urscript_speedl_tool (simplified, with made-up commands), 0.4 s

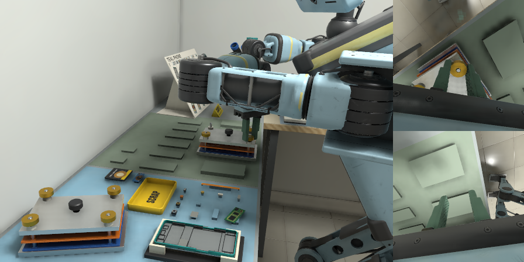R 222 336 1272, 0 100 0, 96 0 -28, 38. L 186 376 984, 0 100 -1, -86 0 -52, 27. Base. Camera 1221, 1 35 94, 100 -3 0

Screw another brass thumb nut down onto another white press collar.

right: speedl(in_tool([0.000, 0.000, 0.000, 0.00, 0.00, 0.00]), a=5)
right: rq_move(167)
left: speedl(in_tool([0.001, 0.000, 0.000, -0.01, 0.00, 2.07]), a=5)
left: rq_move(211)
set_base([0.000, 0.000, 0.000])
